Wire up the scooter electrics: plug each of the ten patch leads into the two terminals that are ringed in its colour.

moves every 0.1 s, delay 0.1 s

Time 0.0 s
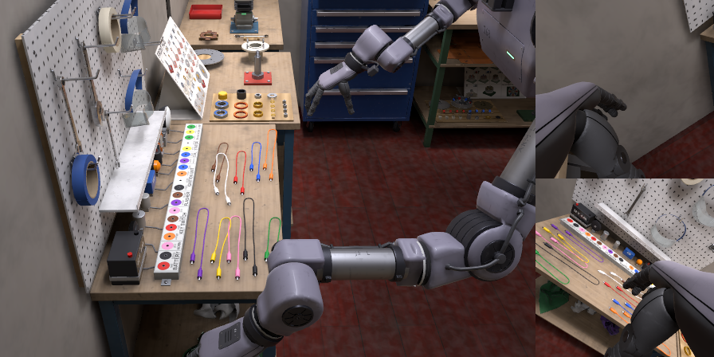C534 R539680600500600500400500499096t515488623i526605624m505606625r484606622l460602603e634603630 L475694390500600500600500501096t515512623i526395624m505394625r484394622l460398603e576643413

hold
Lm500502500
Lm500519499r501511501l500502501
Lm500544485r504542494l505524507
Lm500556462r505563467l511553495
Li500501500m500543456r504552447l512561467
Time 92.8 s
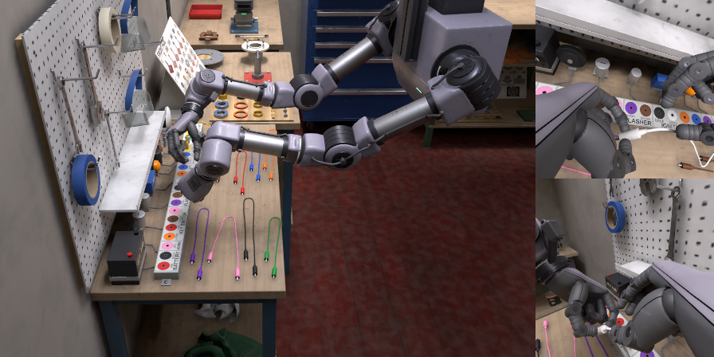C534 R440706578530571437422480441022t515528624i522566625m505565625r489540566l473537559e523683635 L446721568516562576583449524001t515466608i522445610m505455563r488457556l472460551e540681550

hold
R505507497495502501500
R510513493491504502500
R513517490491505501500 L501501500
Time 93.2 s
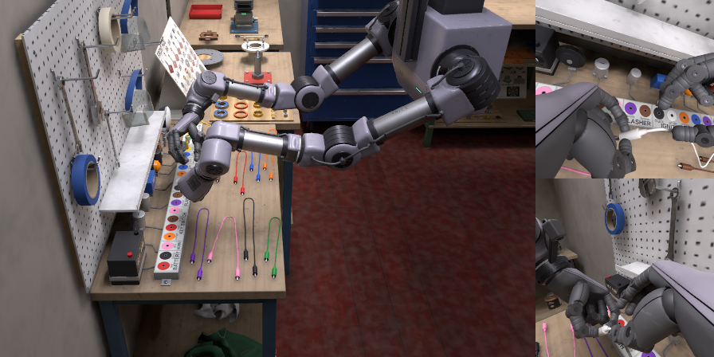C534 R440707577528569433421477443022t515528624i522566625m505565625r489540566l473537559e524684635 L446721568516562576583450524001t515466608i522445610m505455563r488457556l472460551e540681550

R511515489493504501500
R507513489496502501500
R505511490t500501500i500499500m500499500
R504508492t500504500i500496500m500495500
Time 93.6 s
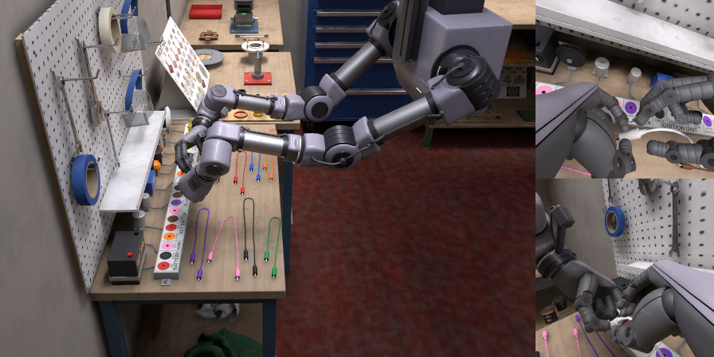C534 R444713573524564427419471449022t515528624i522566625m505565625r489540566l473537559e531692634 L446721568516562576583449524001t515466608i522445610m505455563r488457556l472460551e540681550

R503505495
R501503497t500504500i500496500m500495500
Rt500504500i500496500m500495500
Rt500504500i500496500m500495500
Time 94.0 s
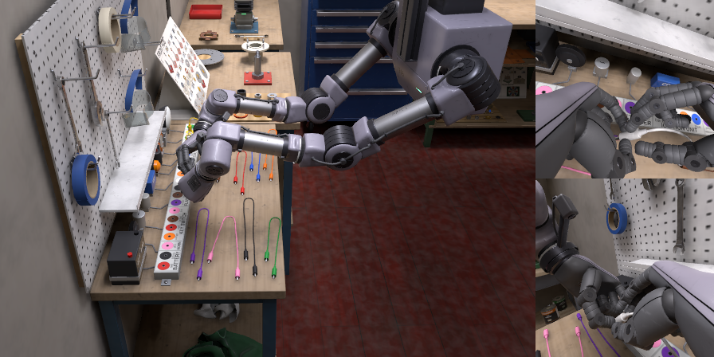C534 R445715571524564427419471449013t515532624i522562625m505560625r489540566l473537559e532693633 L446721568516562576583449524001t515466608i522445610m505455563r488457556l472460551e540681550

Rt500504500i500495500m500495500
Rt500504500i500495500m500499500
Rt500499500i500495500
Ri500495500m500501499
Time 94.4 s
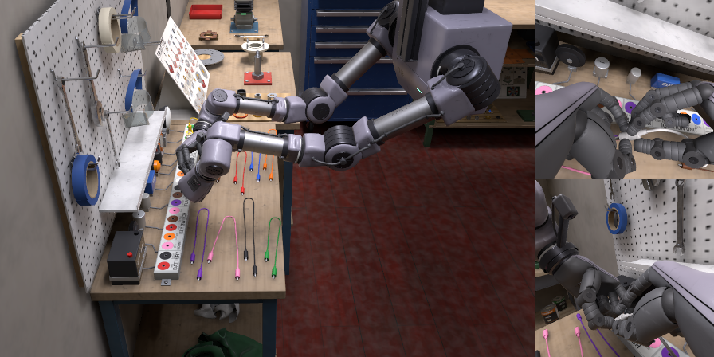C534 R445715571524564427419471449007t515535625i521556625m505557626r489540566l473537559e532693633 L446721568516562576583449524001t515466608i522445610m505455563r488457556l472460551e540681550

Rt500505499i500498500m500497499
Rt501513496i500496497m500493497r500500498l500500499
Rt502517495i500494497m500491497r500500497l500500497
hold
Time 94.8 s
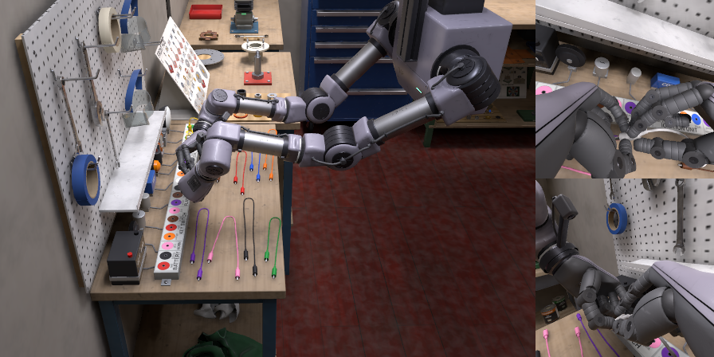C534 R445715571524564427419471449004t515537624i521554625m505557625r489540564l473537558e532693633 L446721568516562576583450524001t515466608i522445610m505455563r488457556l472460551e540681550

Rm500491496r500500497 Lt501495498i500506496
Rt501514495i499494497r500500497l500500498 Lt500498499i500502498
Rl500500498 L500501499t500501500i500499500
Rt501515495r500500497l500500498
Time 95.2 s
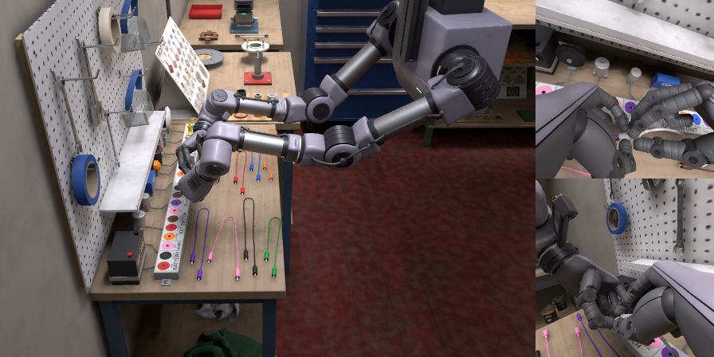C534 R445715571524564427419471449003t515537624i521553624m505557626r489540561l473537556e532693633 L446721568516562576583449524002t515467608i522444610m505455563r488457556l472460551e540681550

Rm500490495l500501498 L501501498t500501500i500499500
Rr500501497l500501498 L501499494t500501500i500499500
Rt502516494l500501498 L500498489t500502500i500498500
Rr500501498l500501498 L499496484t500506500i501493500m500501502r500501502l500501502
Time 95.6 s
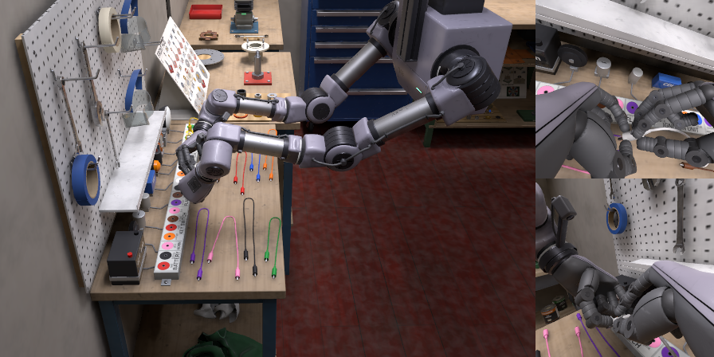C534 R445715571524564427419471449003t515537624i521553624m505557626r488541557l473538553e532693633 L446721566516562576583449524005t515469608i522443610m505455563r488457556l472460551e540681548

Rt502517494m500489495r500501499 L499494481t500504500m500501506r500501505l500501504
R493499503504503497500i499494498r500501499l500501499 L500495484t500502500r500501505l501502505
R484499507510506494500r500502499l500501499 L500496487t500499500m500500506r500501505l500502505
R476498512515510491500t501518493i499493498m500488494 L499498494m500500506r500501505l500501504
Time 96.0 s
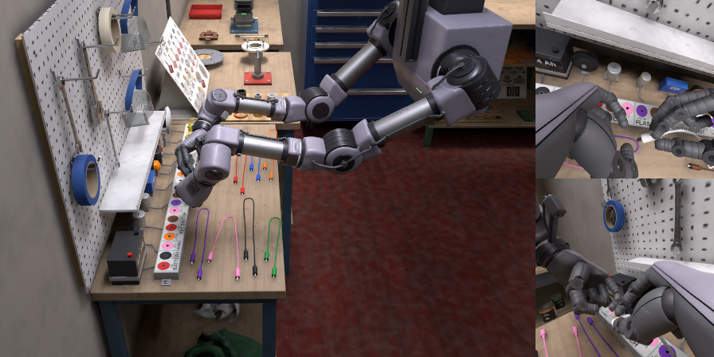C534 R443715571524565428417475450002t515538624i521553624m505557626r488542556l472539551e532692632 L446719560516562576583449524011t515472608i522436610m505456568r488458560l473462555e539681545

R472498516520513489500 L499499497r500501505l500500503
R473499519522516490500
R475499522522517491500 Ll500500501
R479501524522519492500 Lm500500501
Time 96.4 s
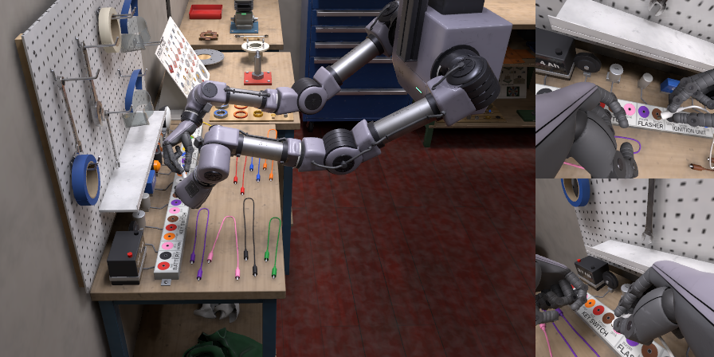C534 R432715579522580444407500464002t515538624i521553625m505557626r488543556l472540551e525683628 L446719558516562576583450524010t515471608i522436610m505456574r489460566l473462559e539680544

R483502525522520494500
R487504526522521497500
R492505525522521500500
R496505526522522503500
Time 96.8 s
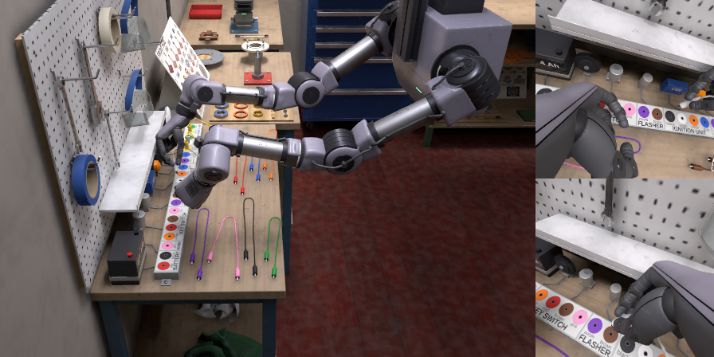C534 R426716590516592464401514493002t515538624i521553625m505557626r488543556l472540551e522676624 L446719558516562576583450524010t515471608i522436610m505456574r489460566l473462559e539680544

R501506524521522505500
R505509522519520506500
R507511518517518507500m500487493
R507515513513514507500
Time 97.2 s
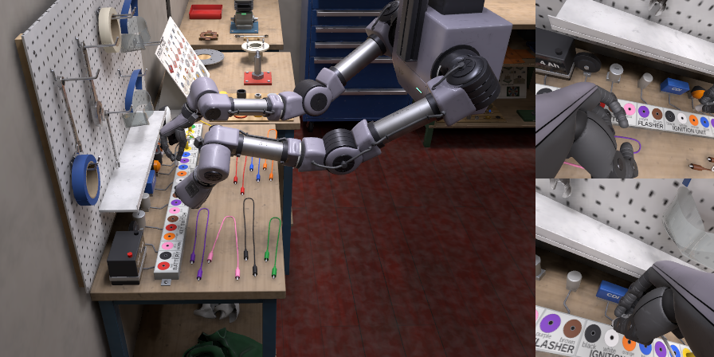C534 R426719602500600490404503528002t515538624i521553625m505557626r488543556l472540551e528681617 L446719558516562576583449524010t515471608i522436610m505456574r489460566l473462559e539680544

R505521508509509506500t502520493i499492497m500489495
R503525504505505503500
R501525502
R499520501
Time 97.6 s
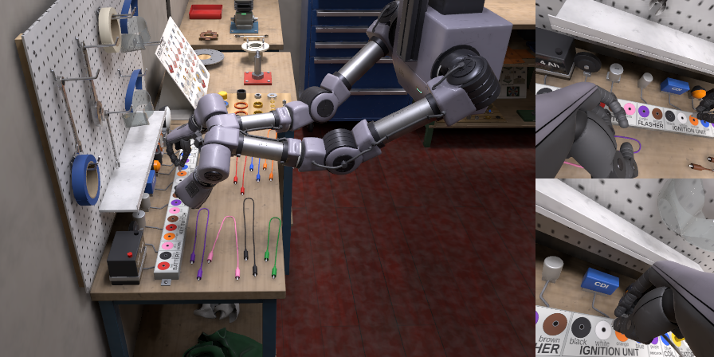C534 R427727604495600499407496537002t515538624i521553625m505557626r488543556l472540551e531684616 L446719558516562576583449524010t515471608i522436610m505456574r489460566l473462559e539680544

R499514500
R500507500
R500502500
R500501500
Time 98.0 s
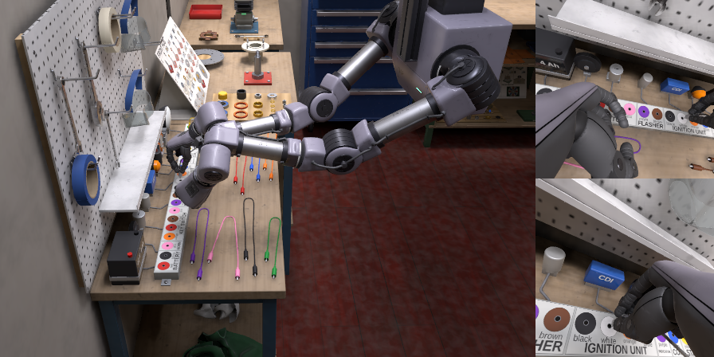C534 R427732605495600499407495537002t515538624i521553625m505557626r488543556l472540551e531684617 L446719558516562576583450524010t515471608i522436610m505456574r489460566l473462559e539680544

hold
Rt503522491i499490496m500486494
R500501499501500500500t504532484i499485493m500481490
R499502499502500500500t505535482i499483492m500480489
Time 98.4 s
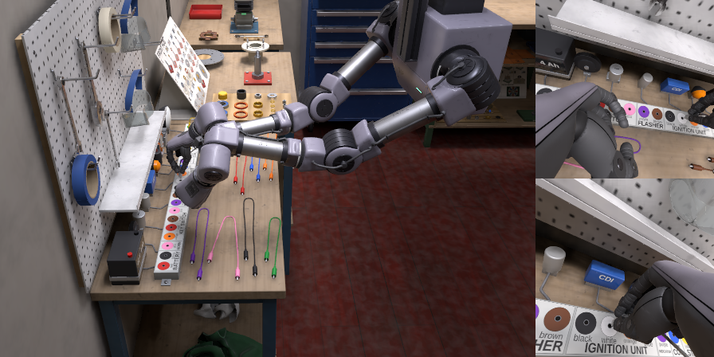C534 R427732604495600499407495537001t515538624i521552625m505557626r488543556l472540551e531684617 L446719558516562576583449524010t515471608i522436610m505456574r489460566l473462559e539680544

R499502498503500500500t505535481
R499502498504500500500
R500505498t505534482m500479488
R501508499
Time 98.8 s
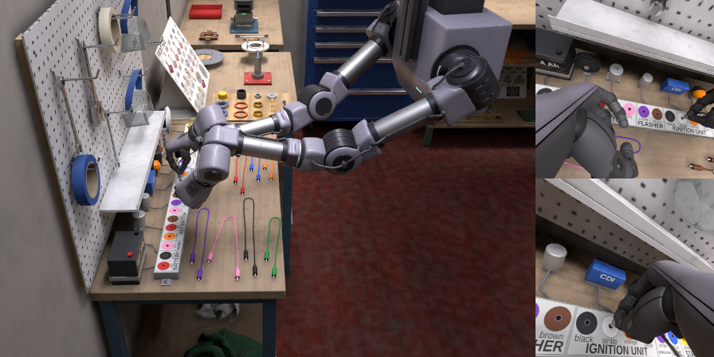C534 R426734604495600504407494536000t514541623i520546622m505560627r488543556l472540551e530682616 L446719558516562576583450524010t515471608i522436610m505456574r489460566l473462559e539680544

R502510500
R504511500500500499500
R506514499
R508517499
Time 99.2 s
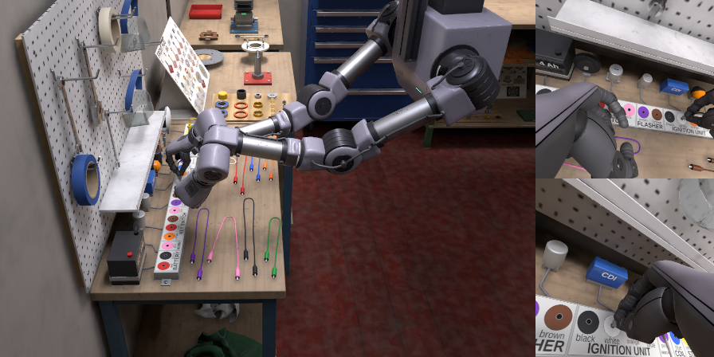C534 R426735604494600504407493536000t512542623i520546622m505560627r488543556l472540551e530682616 L446719559516562576583450524010t515471608i522436610m505456574r489460566l473462559e539680544

R510520500
R510519500
R507514500
Rt508521489i499494497m500482491
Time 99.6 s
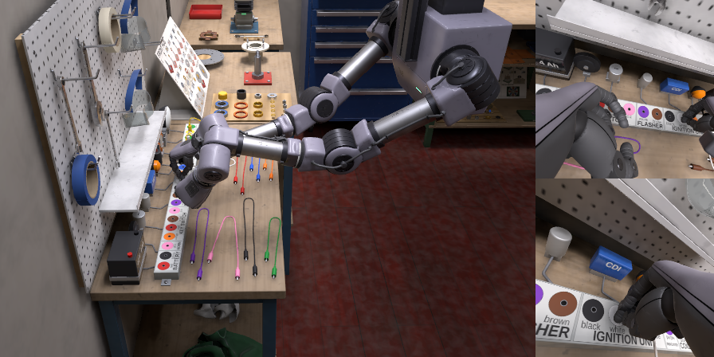C534 R429740604495600504407494536000t511550620i520543621m505555625r488543556l472540551e531684617 L446719559516562576583449523010t515471608i522436610m505456574r489460566l473462559e539680544

R501505498m500483491
Rt508522487i499493496m500482490
hold
hold
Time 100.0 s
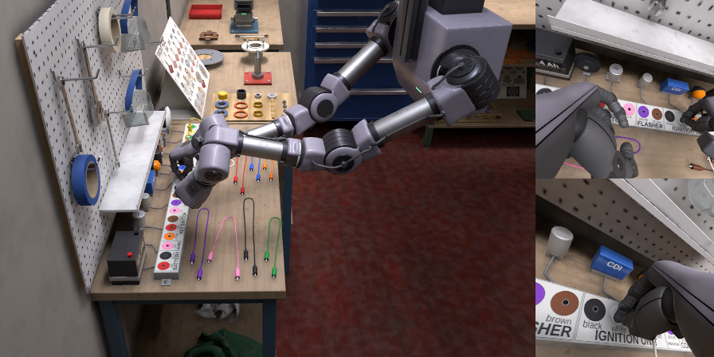C534 R429740604495600504407494537000t511550620i520544621m505554625r488543556l472540551e531684616 L446719559516562576583450524010t515471608i522436610m505456574r489460566l473462559e539680544

R501503499
R500501500
R499499500
R499497500
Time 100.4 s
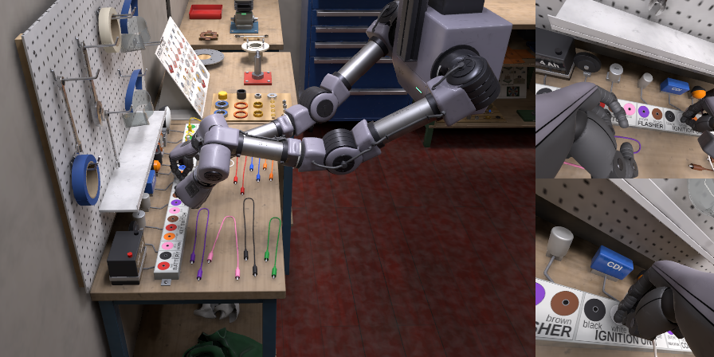C534 R429740604495600504407494536000t511550620i520544621m505554625r488543556l472540551e531684617 L446719558516562576583449524010t515471608i522436610m505456574r489460566l473462559e539680544

R498495500
R498493500t507517491i500495498m500484491
R499492500t507516492m500485492
R501490500t507519490i499494497m500483491
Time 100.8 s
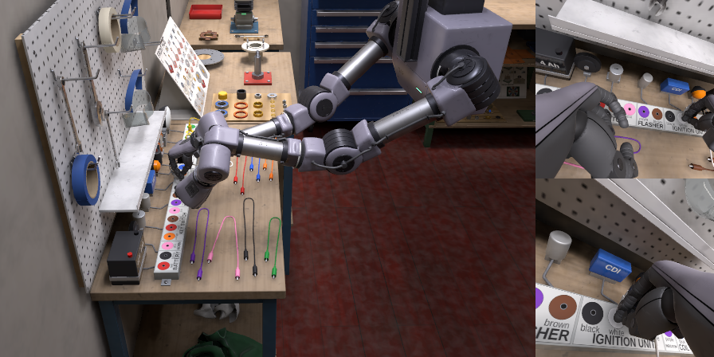C534 R428738604496600504407494536000t511550620i520544622m505555626r488543556l472540551e531683617 L446719558516562576583449524010t515471608i522436610m505456574r489460566l473462559e539680544

R501492500t508523487i499491495m500481489
hold
hold
hold
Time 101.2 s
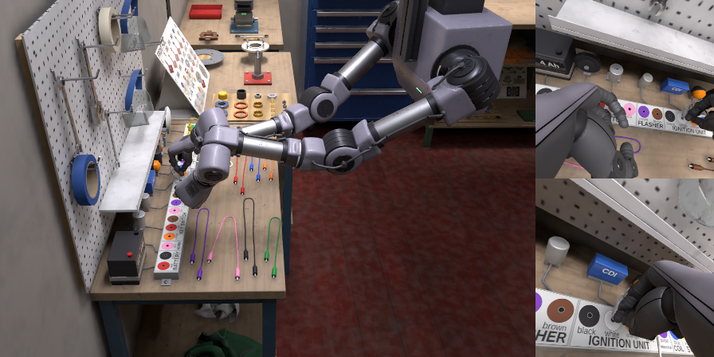C534 R428735604495600504407494536000t511550620i520544621m505555626r488543556l472540551e531684616 L446719558516562576583449524010t515471608i522436610m505456574r489460566l473462559e539680544

R500500500
R500498500
R499493500
R499488500
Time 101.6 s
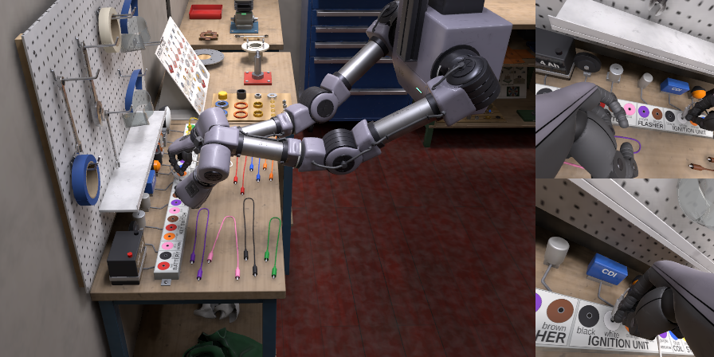C534 R428735604496600504407494536000t511550620i520544621m505555626r488543556l472540551e531684616 L446719558516562576583449524010t515471608i522436610m505456574r489460566l473462559e539680544

R498484500
R498482500499499500500
R499479499497497500500
R502478499495494500500
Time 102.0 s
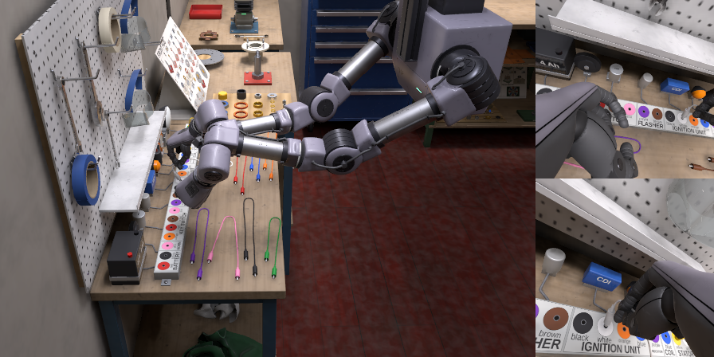C534 R427728604495600503407495536000t511550620i520544621m505555626r488543556l472540551e531683616 L446719558516562576583449524010t515471608i522436610m505456574r489460566l473462559e539680544

R505479499493490500500
R508480498490487500500 L501500501502501501500t500503500i500497499
R510480497488484500500 L502501503506502504500t500504500i500495499
R513482495486482500500 L504502504511503507500i500496500
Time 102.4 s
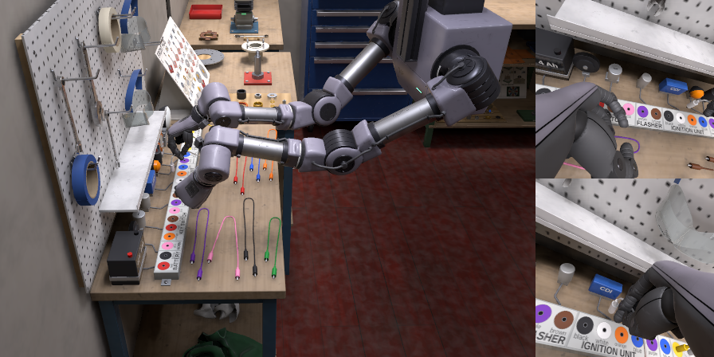C534 R430719603496599490402498521000t511550620i520544621m505555626r488543556l472540551e534687617 L446719559516561578584450522012t515473608i523435609m505456574r489460566l473462559e539681543

R516485493486481501500 L507503506516504510500
R519487492485481501500 L507503507519505512500
R521490490484480500500 L508505508521506512500
R521491489484480500500 L507504508521506512500
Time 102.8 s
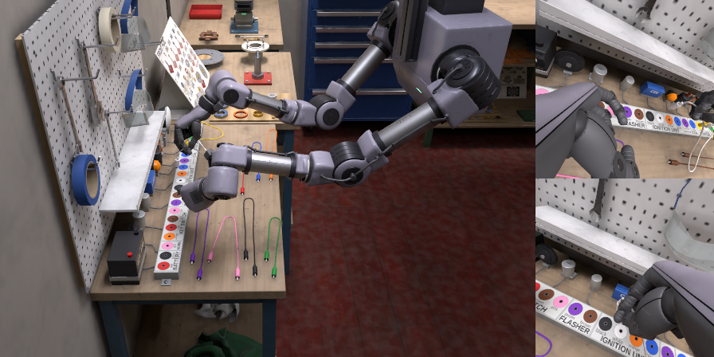C534 R437713599499595470400498495000t511550620i520544621m505555626r488543556l472540551e537693621 L449719562514544589591459506016t515475608i523432610m505456574r489460566l473462559e544687539

R521491489484479500500 L506504508519505511500
R522492489484479500500 L505504506515504509500
R521493489484480500500 L504503504511502507500
R520494489484481499500 L502501502507501504500
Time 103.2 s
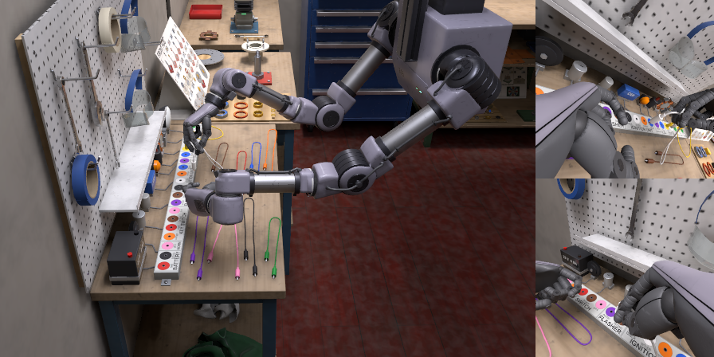C534 R446709593510587451406492467000t511550620i520544621m505555626r488543556l472540551e539698629 L451720565516524596596473491016t515475608i523432610m505456574r489460566l473462559e546689534

R519495489485482499500
R517497490487484499500
R514499491489487499500
R512500492490489499500
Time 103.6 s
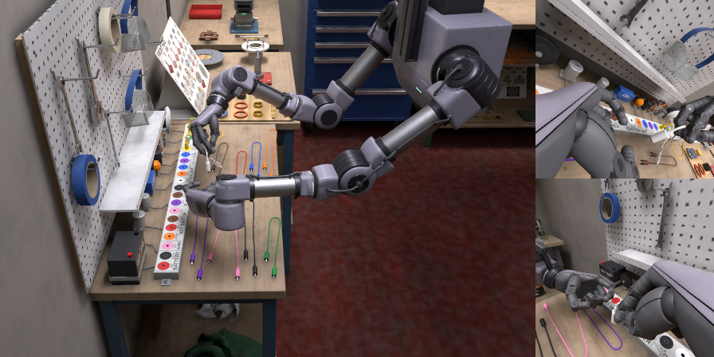C534 R454706588523576440417484447000t511550620i520544621m505555626r488543556l472540551e539700637 L451720565516520597596476489016t515475608i523432610m505456574r489460566l473462559e546689532

R509500495493492500500
R505499497496495500500
hold
R500500499
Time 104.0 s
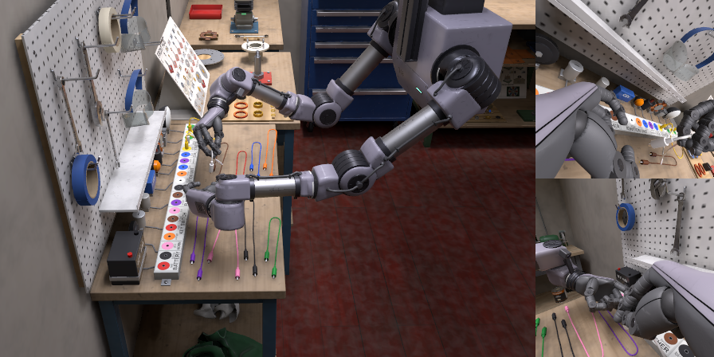C534 R458706586530571436422479441000t511550620i520544621m505555626r488543556l472540551e539701640 L451720565516520597596476489016t515475608i523432610m505456574r489460566l473462559e546689533

hold
hold
hold
hold
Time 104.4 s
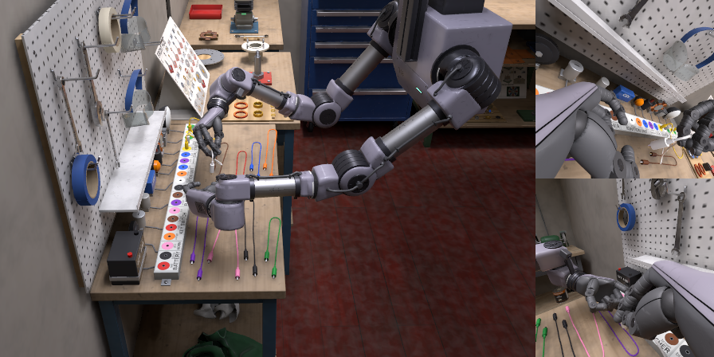C534 R458706586530571436422479441000t511550620i520544621m505555626r488543556l472540551e539701640 L451720565516520597596476489016t515475608i523432610m505456574r489460566l473462559e546689533

L502500505504498502500t500498500i500502500
L503499510508495503500i500502499
L506499515512493504500t501496499i500504498m500500498r500500498l500500499
L506498517514492504500t500501500i500501500m500501500r500501500l500500501
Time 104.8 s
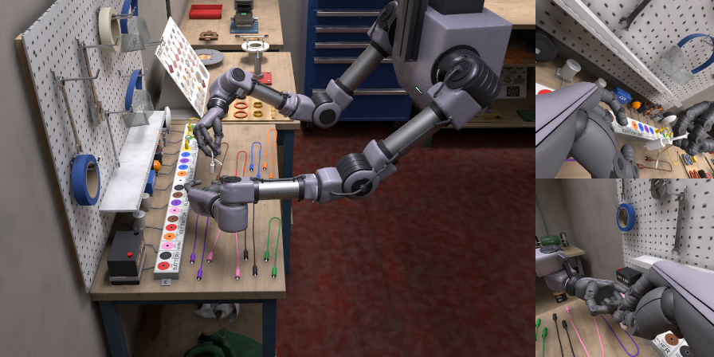C534 R458706586530571436422479441000t511550620i520544621m505555626r488543556l472540551e539701640 L452720568511514598597479492014t515474608i523433609m505456574r489460566l473462559e549692534

L505498517513493504500t500499500i500502500m500500499l500500499
L505498517511494504500t500497499i500503499m500500498r500500498l500500498
L503498515508496503500t500501500i500500501m500500501r500500501l500500501
L502499514t500500501i500499501l500500501
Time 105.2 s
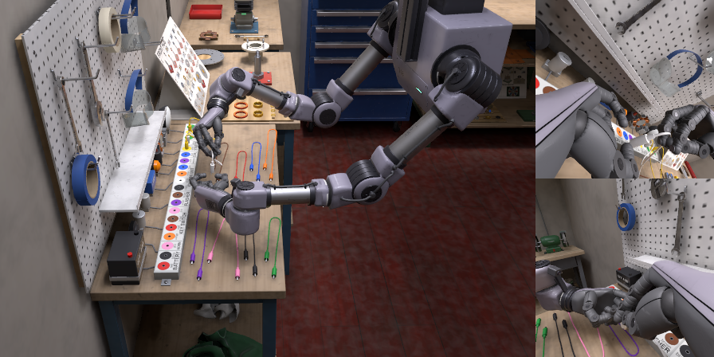C534 R458706586530571436422479441000t511550620i520544621m505555626r488543556l472540551e539700640 L454718575501497600599485498010t516471608i522436608m505456572r489460564l473462558e556700538

L500499512502499500500m500500502r500500502
L499499511
L500499509
L500500506
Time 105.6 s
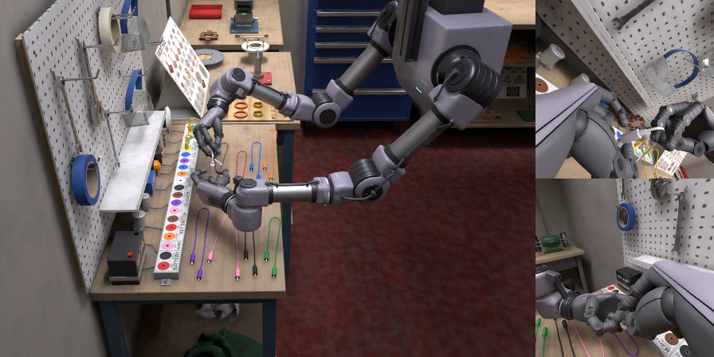C534 R458706586530571436422479441000t511550620i520544621m505555626r488543556l472540551e539701640 L454717581500494600599486499012t516472609i523435610m505457574r489460566l473462559e558701542

hold
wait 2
L500499501t500496500i500504500
L501499502t500494500i500505500
Li500505500
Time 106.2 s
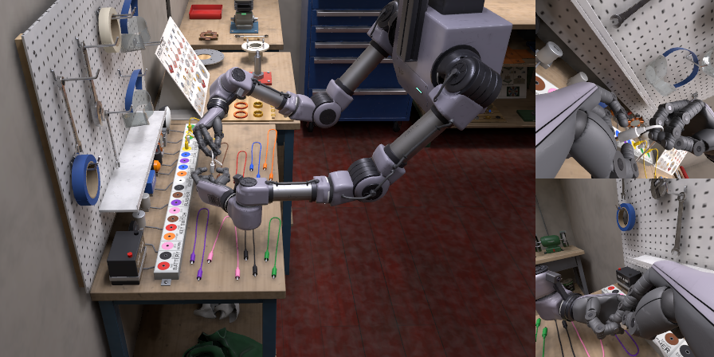C534 R458706586530571436422479441000t511550620i520544621m505555626r488543556l472540551e539701640 L454717581500494600599486499011t516472609i522435610m505457574r489460566l473462559e558701543

Li500505500
Li500505500
Lt500498500i500505500
Lt500502499i500501499
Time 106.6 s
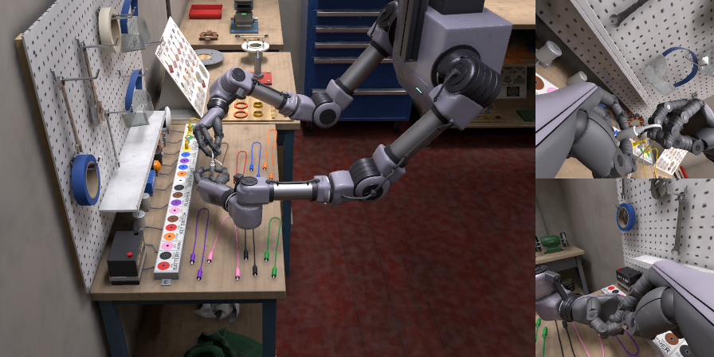C534 R458706586530571436422479441000t511550620i520544621m505555626r488543556l472540551e539701640 L454717582500494600599486499002t516467609i522442610m505457574r489460566l473462559e558702543

Lt500499498i500502498m500500499r500500499l500500499
Lt501496497i500504497m500500497r500500497l500500497
Lt501494497i500505497
Lm500500497r500500497
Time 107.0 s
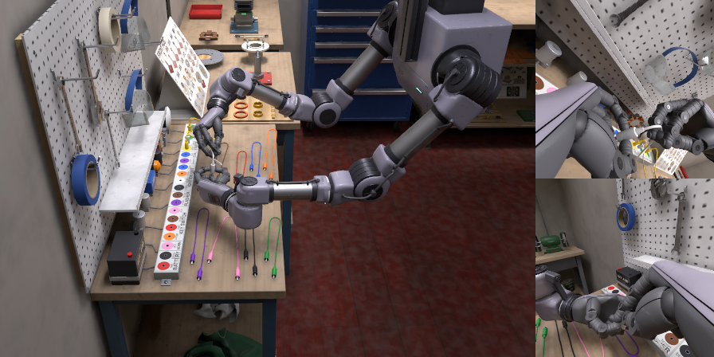C534 R458706586530571436422479441000t511550620i520544621m505555626r488543556l472540551e539701640 L454717582500494600599486499002t516467608i522444609m505457573r489460565l473462558e558702543

Rt507518490i500495498m500484491r500499501l500500501 Lt501494498i500505498m500500497r500500497l500500498
Rt505501498i501507501m500496495r500498504l500499504 Lm500500497l500500498
R499499501t504484504i502518504m500507499r500498506l500499506 Lm500500497r500500497l500500498
Rt504478504i502521503m500510499r500497507l501498507 Lt501494498i500506498m500500497r500500497l500499498
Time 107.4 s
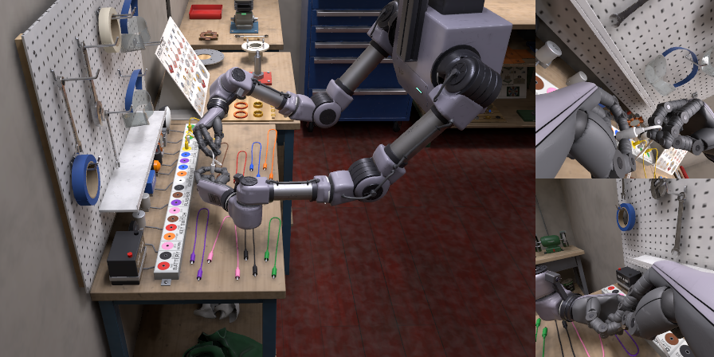C534 R458706586530571436422479441000t511550620i520545622m505555626r488542557l472540552e539701640 L454717582500494600599486499001t515466608i522444609m505456569r489460561l473462555e558702543

R499498501i502519504r500498507l500498505
Ri501513503r500499505l500499503 Lm500500497r500499497l500499498
R499498501i500506501m500502500
R498498501i500504501 Lm500500497l500499498
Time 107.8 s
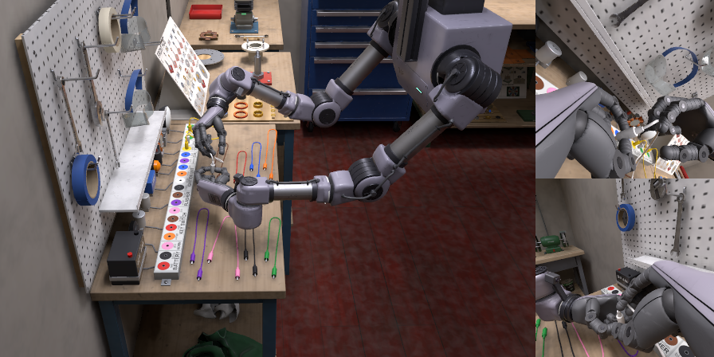C534 R457705586530571436422479441021t515529624i522564625m505566625r489539566l473537559e538700640 L454717582500494600599486499001t515466608i522444609m505456566r488459558l473461553e558701543

R496495502i500504501 Lm500499498r500499499
R493491503
R489487506
R487484507m500499500 Li499507496m500499499r500498499l500499499
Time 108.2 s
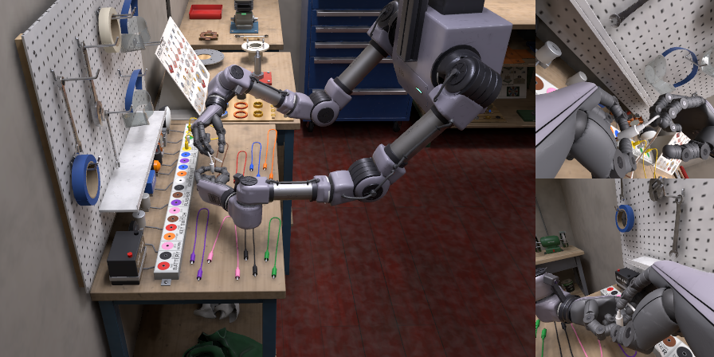C534 R456704587530571436422480440023t515528624i522566626m505566625r489540566l473538559e537699640 L454717582500494600599486499001t516466608i522444610m505456563r488458556l472461551e558701543

R485486506 L498500499496500498500
R485490501i500499499 L496499495491500495500
R484495495i500498499 L494498491485500491500
R483500490 L492498488481500489500
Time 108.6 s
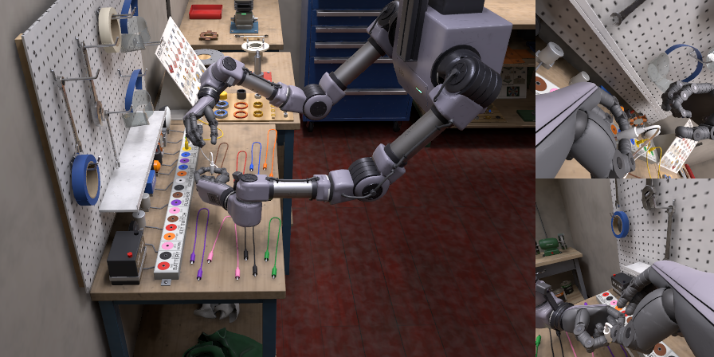C534 R450698589530571436422479440023t515528624i522567625m505566625r489540566l473538559e530692642 L453718580500502600598481500001t515466608i522444610m505455562r488457555l472460550e558701544

R482504487i500499500 L491499487478500487500
R482506486 L490499486478500486500
R484507486 L490500486477500485500
R488508487 L490501486476501486500
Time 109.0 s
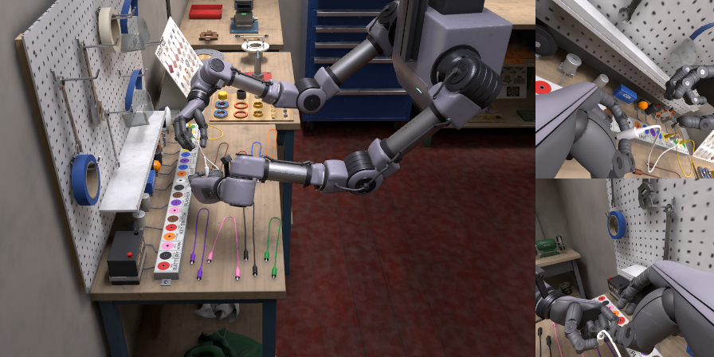C534 R443699584531571436422480440023t515528624i522566625m505566625r489540566l473538559e525687639 L450718576503528596594466507001t515466608i522444610m505455562r488457555l472460550e553697546

R494510488500500500500 L491501488478501487500
R499512490 L492501489480501488500
R501510492 L494502491484500490500
R502508494 L496501494488500493500
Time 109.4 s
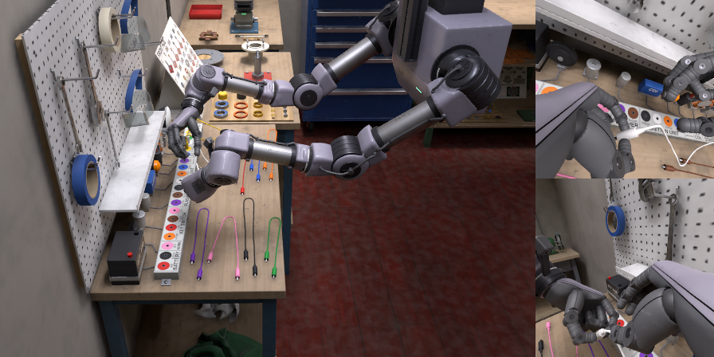C534 R440703579531570436423480440023t515528624i522566625m505566625r489540566l473538559e523683636 L447720570511554583586453519001t515466608i522444610m505455562r488457555l472460550e544687549

R502505497 L498501497493500496500
hold
hold
hold
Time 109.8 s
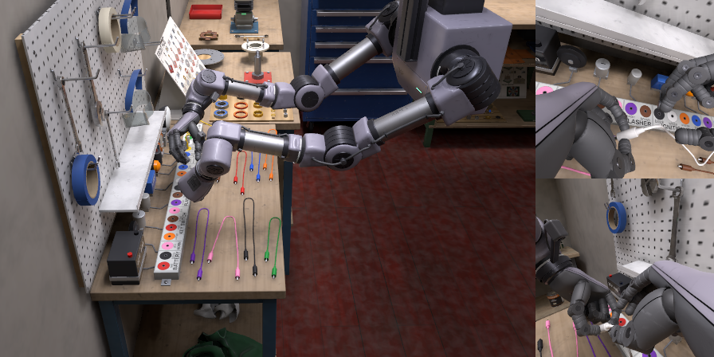C534 R440706578531571436422480440023t515528624i522566625m505566625r489540566l473538559e524684635 L446721568515563576583450524001t515466608i522444610m505455562r488457555l472460550e540681550

R503506496495502500500
R506513492490503499500
R508518490489504498500
R507516489491503498500
